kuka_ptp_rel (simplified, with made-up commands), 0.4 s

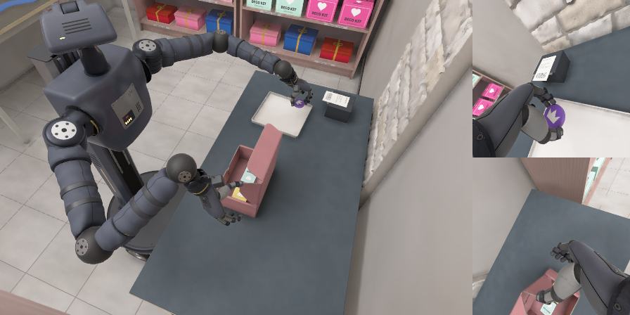R joints 67 43 -44 107 61 -97 146, 602 -183 251, 47 69 -56, 23 -70 -67, 81, tips 15 -1 124, 21 95 125, 4 95 125, -13 94 122, -28 95 107. L joints 76 58 -79 74 50 -65 62, 655 491 83, 2 1 -100, -78 -62 -3, 48, tips 14 -12 124, 24 -74 126, 6 -76 126, -10 -41 59, -21 -40 54. Torso joints 641. Base. Camera 733 -561 987, -21 57 -80, 93 36 1

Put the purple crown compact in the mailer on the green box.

R: PTP_REL {A1 0.05, A2 -0.06, A3 -0.02, A4 -0.09, A5 -0.01, A6 -0.02, A7 -0.03}
R: GRIP(80.5)
L: PTP_REL {A1 3.46, A2 4.29, A3 -0.94, A4 15.63, A5 2.49, A6 -5.11, A7 1.87}
L: GRIP(33.3)
